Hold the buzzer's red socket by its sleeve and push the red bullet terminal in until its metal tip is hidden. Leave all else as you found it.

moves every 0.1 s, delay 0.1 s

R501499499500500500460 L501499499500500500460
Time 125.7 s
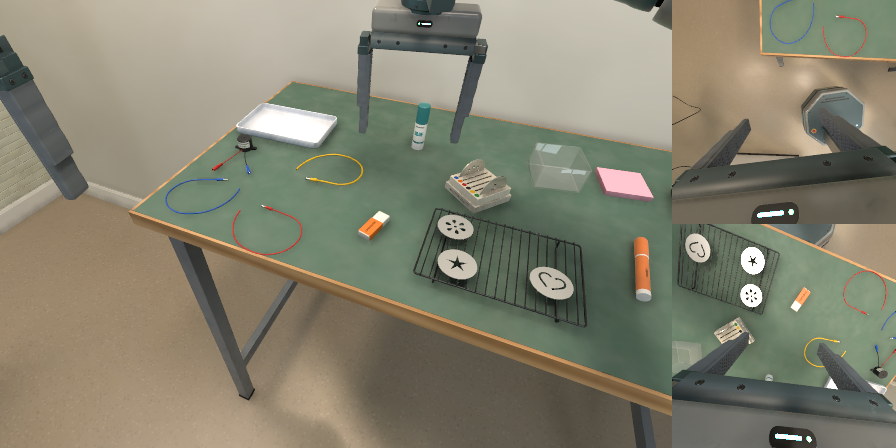C544 R529575378500600500402500521128e590520318 L416563330500600500598500479128e350523284

R497499498501502501460 L502499502500500500460
R492500497501506503460 L505500508500501500460e504500510
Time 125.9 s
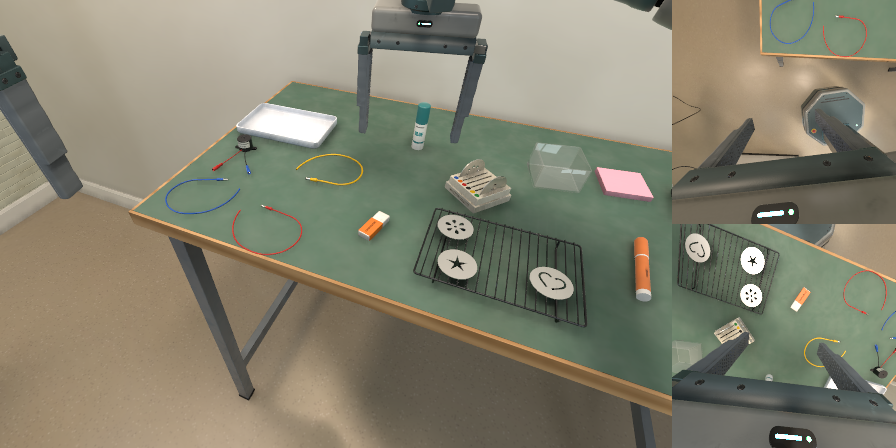C544 R529575378500600500402500521113e590520318 L416563330500600500598500479098e350523284

R481501495502513506460 L509501520500502500460
R469503494503522510460 L515503534500503500460
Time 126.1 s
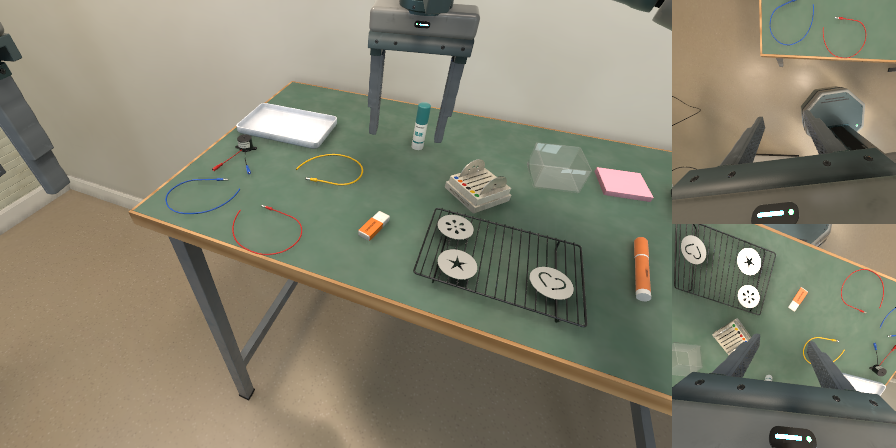C544 R528575377499600501403499524073e590520318 L416563332500600500598500478059e350522285

R459504492504529514471 L519505545500504500483
R454506492504533516500 L522507552501505500500
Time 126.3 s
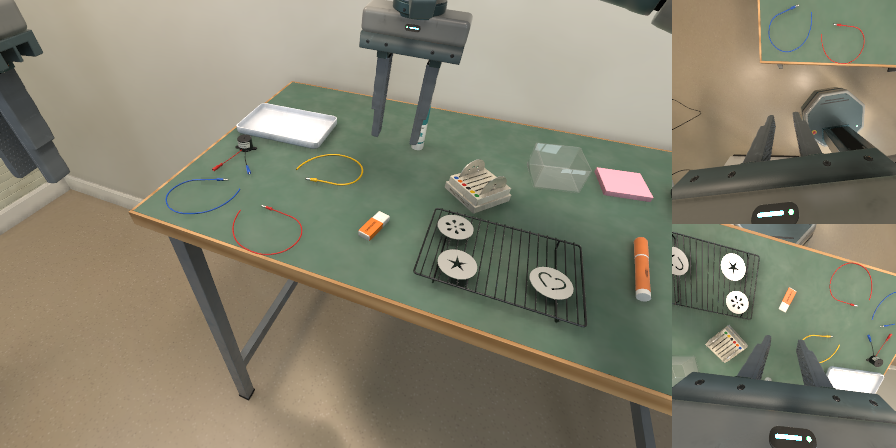C544 R521576376492600504409491540030e591520318 L419564339500600499597500476030e354519291

R453507491502535518500 L523509555501506500500e529479535
R453508491501535520500 L524511556501506500500e532480536
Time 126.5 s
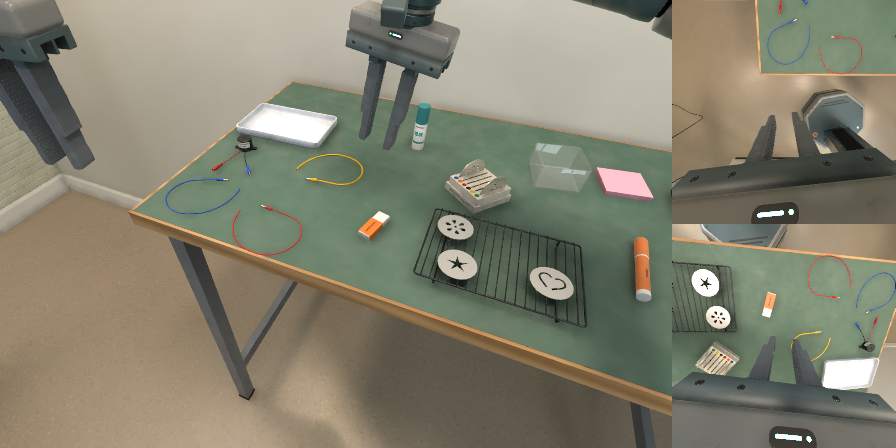C544 R513578375484598508419482556030e592521318 L423566348500600499596500473030e358516297

R454509491499535521500 L523513556501506500500e533483536
R457510492498534521500 L523515556502506500500e534488537
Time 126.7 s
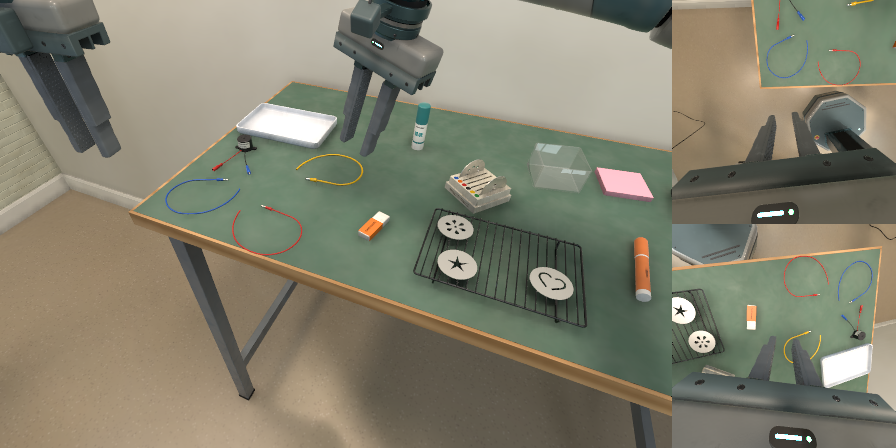C544 R508579374478597511430476568030e592522318 L426567355500600499596500471030e361514299

R459511493496534522500 L523517555502507500500e535493538
R461513493495533523500 L522519555502507500500e535497538
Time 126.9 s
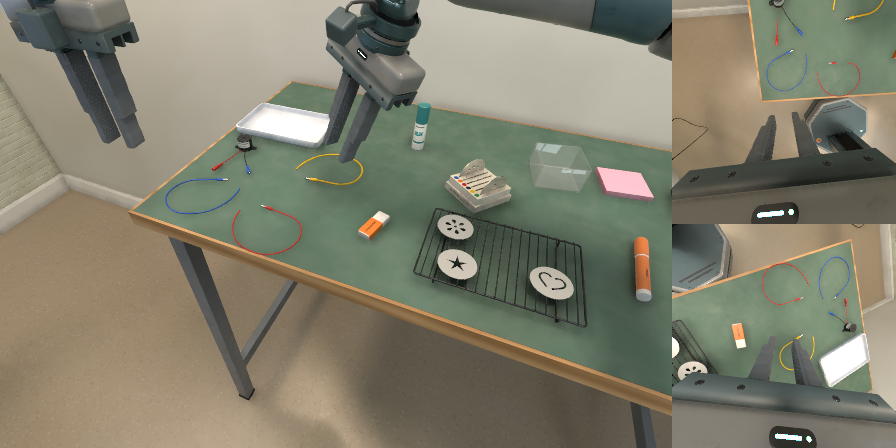C544 R499581373467593517452469582030e594524318 L430570366500600499594500467030e369511308

R463515493493533524500 L522522554501507500500e535503539
R464516493492532524500 L522524553501507500500e534513541
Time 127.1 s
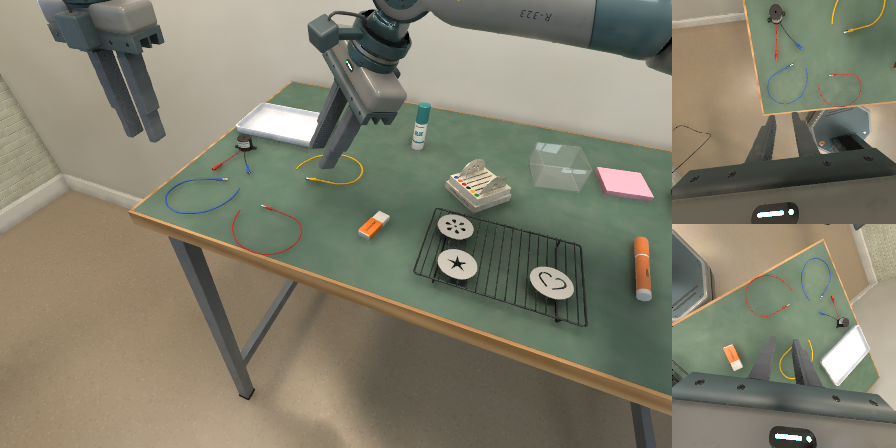C544 R494583372461590520467467588030e595525318 L433573373500600499593500464030e372511311

R467516494491531525500 L521528551501507500500e533518540
R469518494490530525500 L521531549502508500500
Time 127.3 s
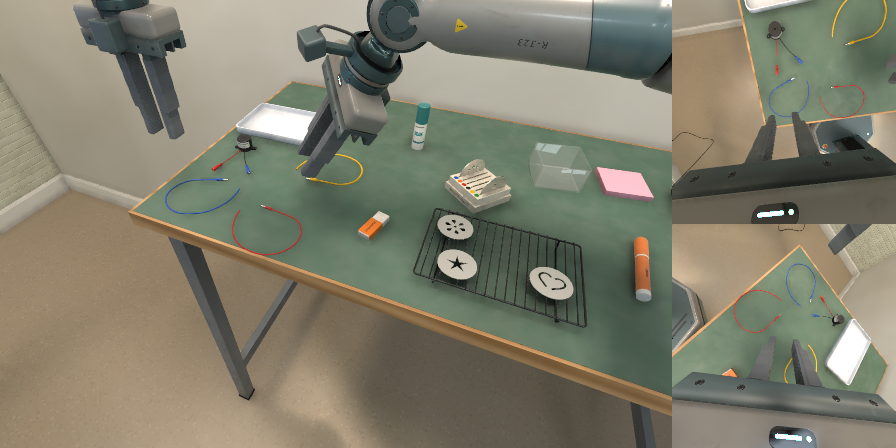C544 R487586371452584524493469595030e597530319 L437578383500600499591500459030e380513321

R472519494488528526500 L520535547502508500500
R473519494487527526500 L519537544502508500500
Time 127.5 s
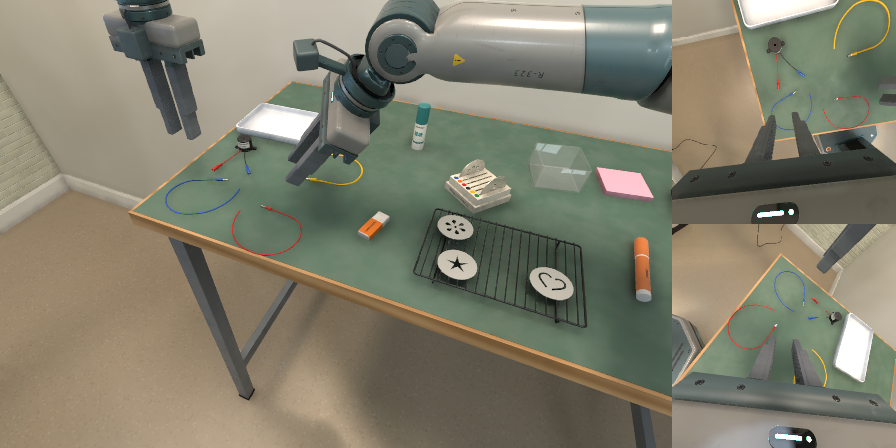C544 R483589371447580527508473596030e597532319 L439582389500600499590500456030e382515324

R477518495487524525500 L516536538501507500500
R481517496488520522500 L513534531501507500500
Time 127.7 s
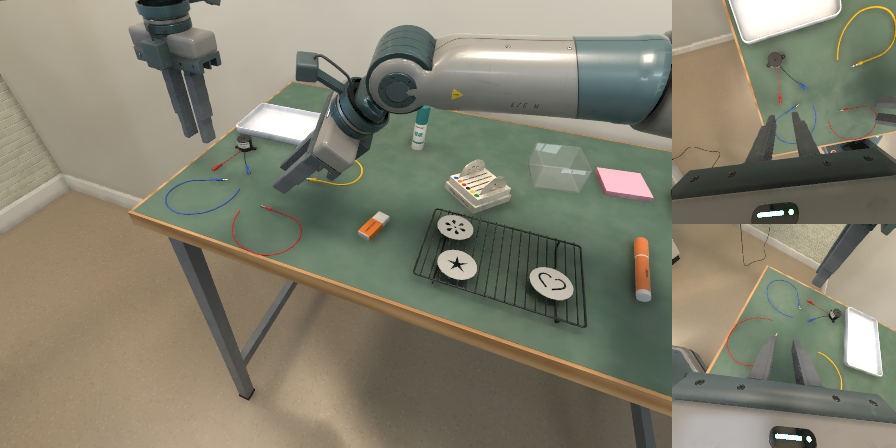C544 R479592370440574530526482595030e599536319 L442588396500600499588500452030e387518329

R486513496491515517500e504529502 L509527522
R491509497493511513500e503522501 L507519514501504500500
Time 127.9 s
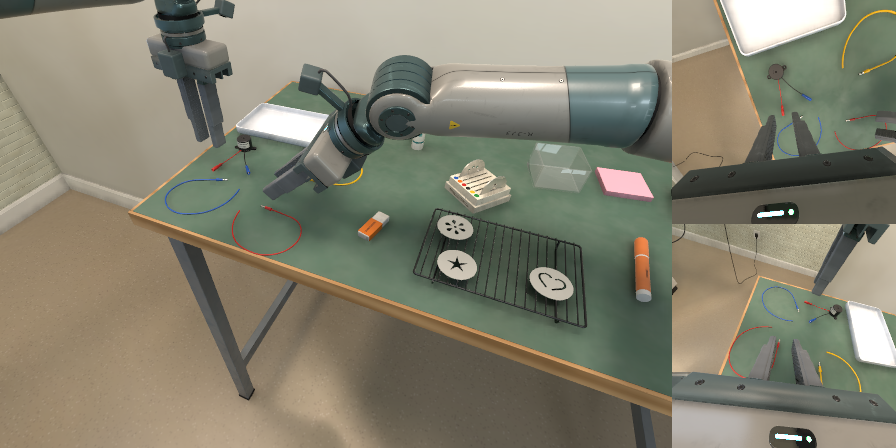C544 R476595370435569532538492592030e600542320 L444594401500600499586500449030e392521333

R495505497 L504511508
hold
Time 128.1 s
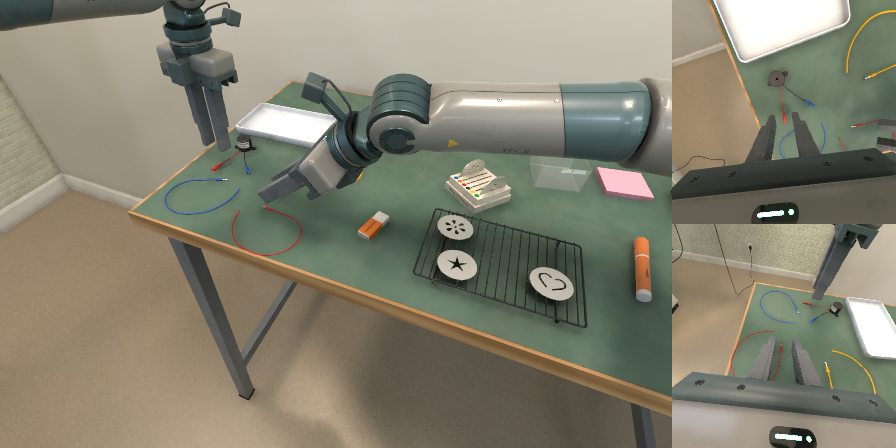C544 R474597369432565534543498590030e600545320 L445597404500600499585500447030e394523335

hold
L500500499501500500500
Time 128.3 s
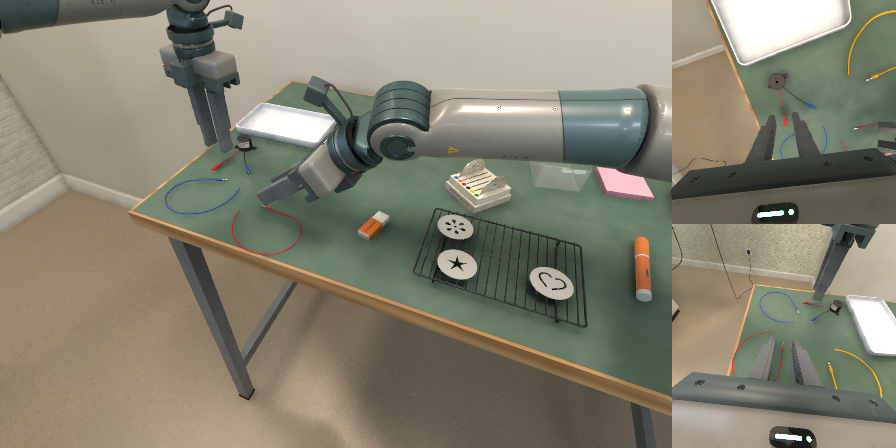C544 R474597369432564534545500590030e601547320 L445598404500600499585500447030e395524336

L500499499
hold
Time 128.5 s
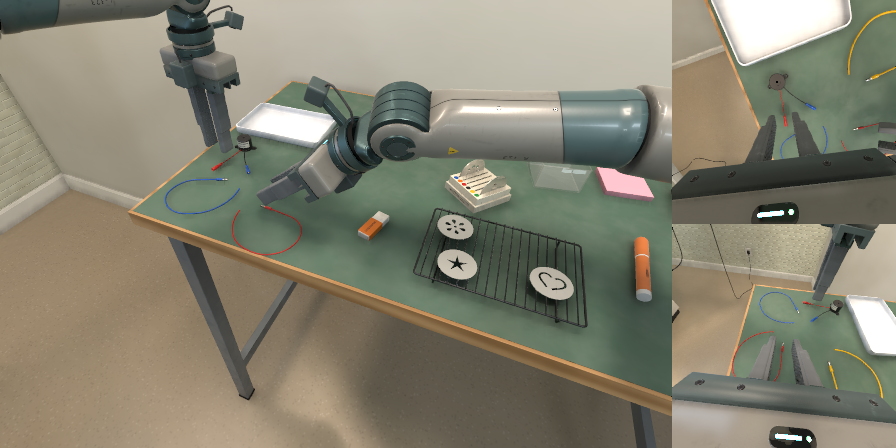C544 R474597369432564534545500590030e601547320 L445598404500600500585500447030e395524336

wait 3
L501498498
R501498498
L502497497
hold
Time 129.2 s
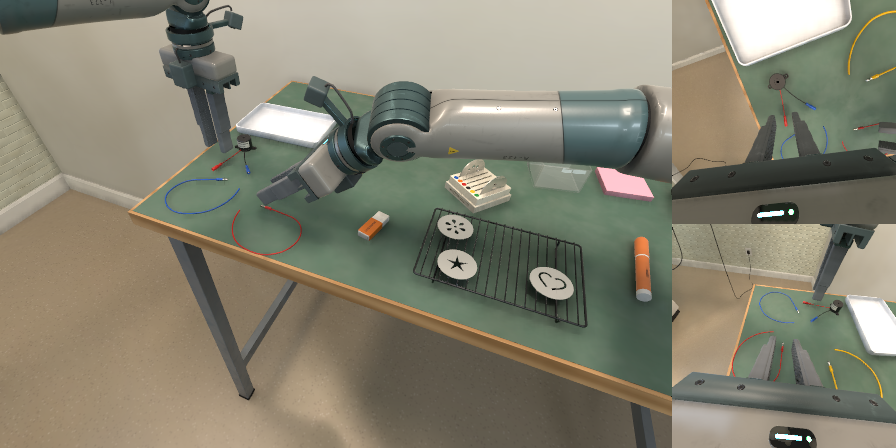C544 R474597369432564534545500590030e601547320 L445598404500600500585500447030e395524335

L501498498
hold
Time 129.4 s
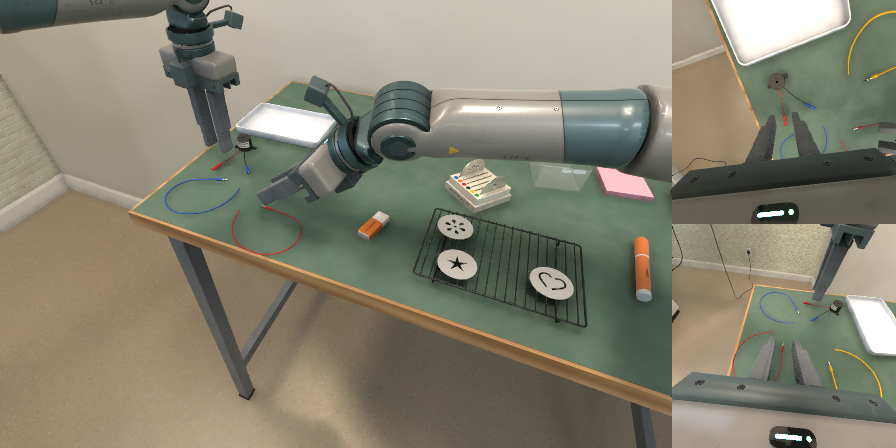C544 R474597369432564534545500590030e601547320 L445598404500600500585500447030e394524335

hold
R498504500500500500490 L500505499500500500490e503501502
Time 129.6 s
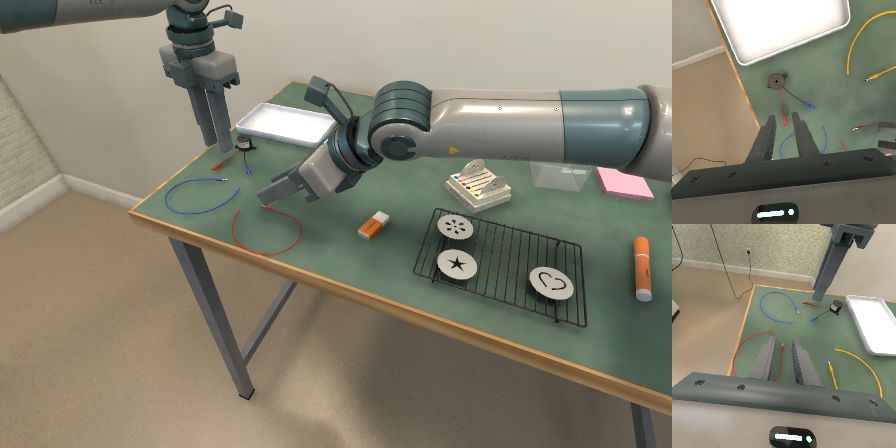C544 R474597369432564534545500590030e601547320 L445598404500600500585500447030e394524335

R495510502 L501513498
R493517502 L501520498
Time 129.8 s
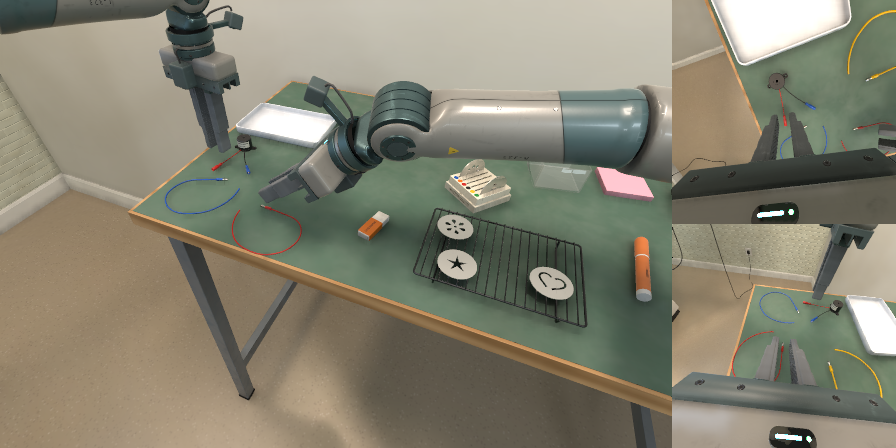C544 R474597369432564534545500590020e601547320 L445599404500600500585500447020e394524335

R493521503 L500524498
R495519501 L500521499
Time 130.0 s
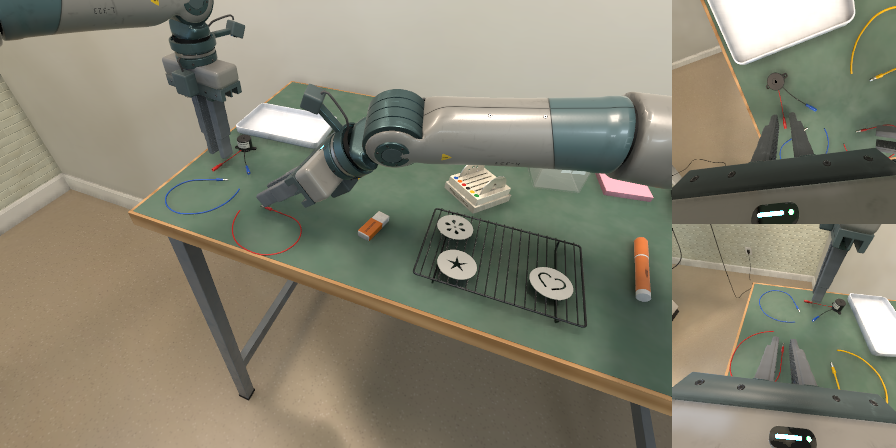C544 R472600370432565534544500590020e599549321 L445602404500600500585500447020e394525336

R497514500 L500515499
L501508499
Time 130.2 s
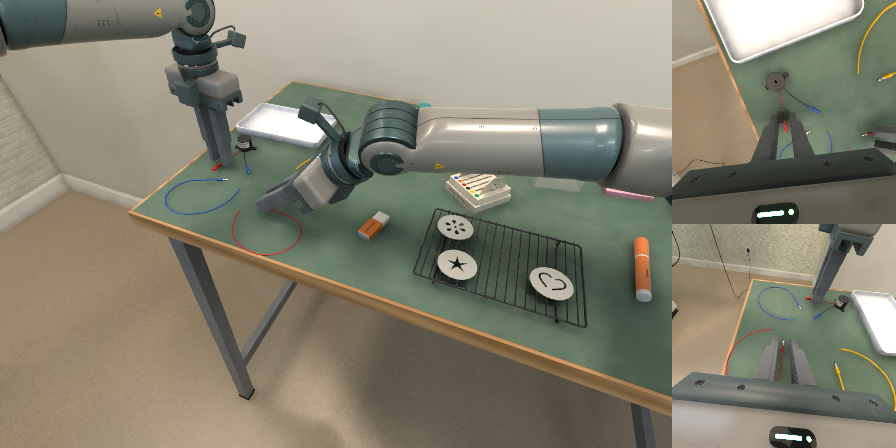C544 R471604370432565534544500590020e598551321 L445606404500600500585500447020e394527336

hold
R501501499
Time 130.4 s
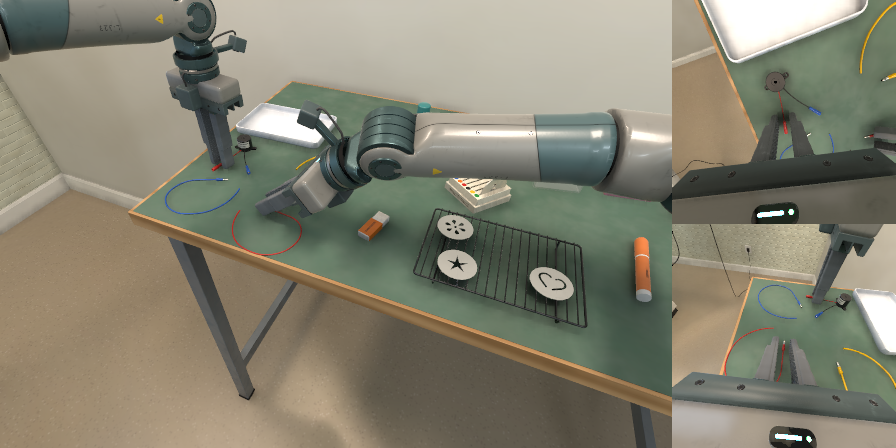C544 R471605370432565534545500590020e598553321 L445608404500600500585500447020e394528336

R501500499500500500480 L501499499500501500480
hold
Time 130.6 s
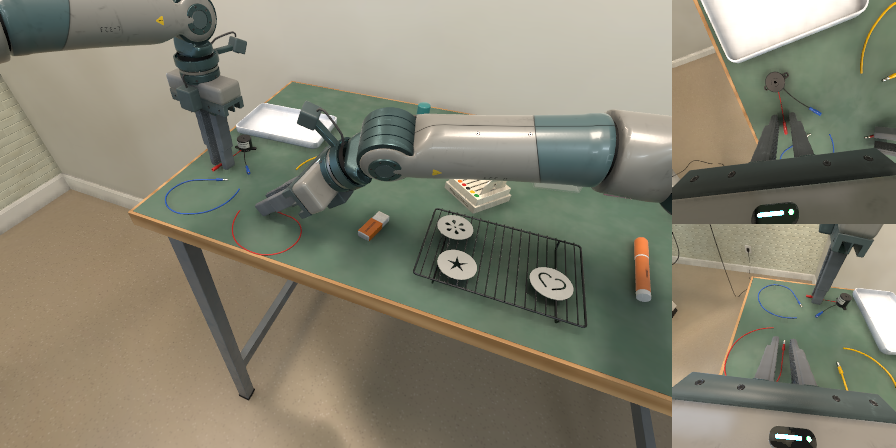C544 R471605370432565534544500590011e598553321 L445608404500600500585500447015e394528336

hold
hold
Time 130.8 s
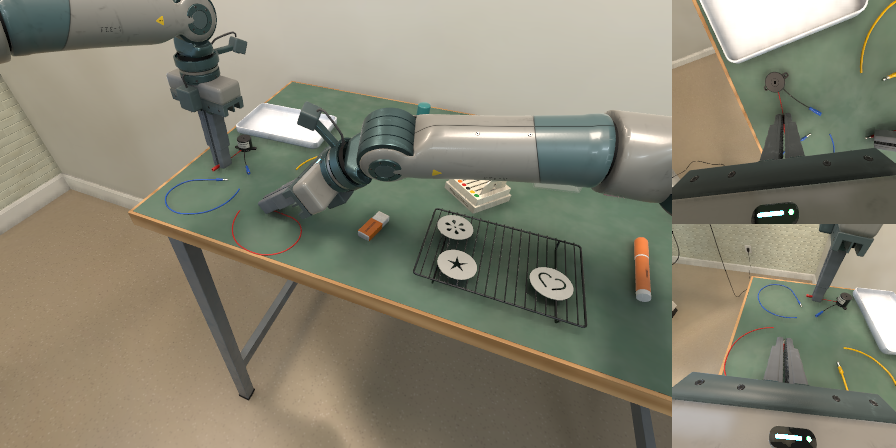C544 R471605370432565534544500590004e598553321 L445608404500600500584500446004e394528336

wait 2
R499495500500503501500 L501496499500498499500
R497491502500506502500 L502494499499496497500
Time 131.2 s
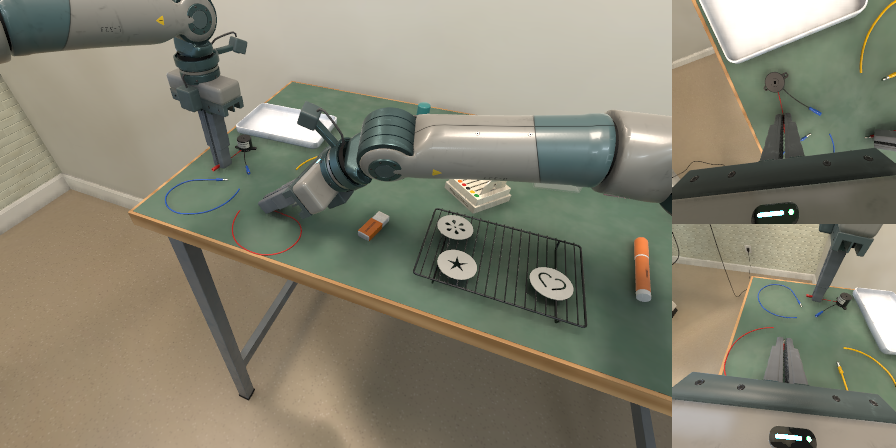C544 R471605370432565534545500590004e598553321 L445608404500600500584500446004e394528336

R493487505499511502500 L503491499497493494500
R489485508499515503500 L504490499496490491500
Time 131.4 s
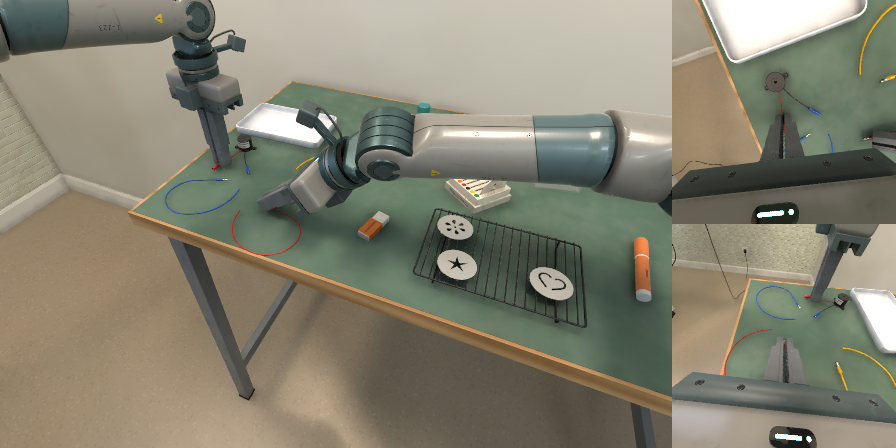C544 R471604371432564536548501588004e598553321 L445607404502600499586498448004e394528336

R486487510498519504500e478506508 L504491499495487489500
R485491512498521504500 L504492499495486488500
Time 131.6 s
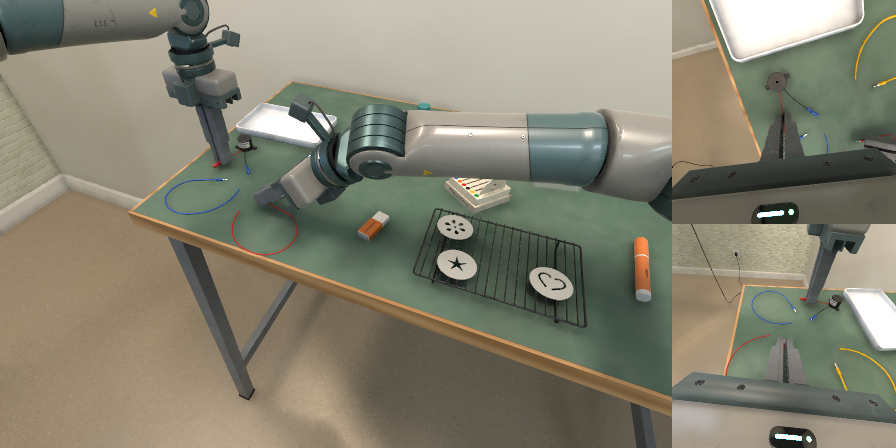C544 R469602373435564541555502584004e596554322 L446605404507600497588493453004e393528336

R485494513498523504500 L504493498495485488500
R485496513498523504500 L504494498496486487500
